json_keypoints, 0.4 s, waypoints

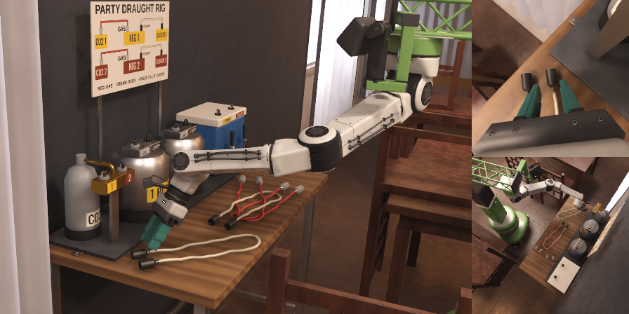R 965 292 47, 42 32 -85, 61 -79 0, 38. Camera 591 1581 696, 12 -95 -29, -99 -14 6
{"arm": {"points": [914.9, 253.7, 148.6, 947.2, 315.6, 46.7, 982.8, 269.3, 46.6]}}

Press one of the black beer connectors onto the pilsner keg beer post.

{"arm": {"points": [923.8, 261.4, 127.7, 957.5, 323.0, 26.2, 992.4, 276.2, 26.1]}}
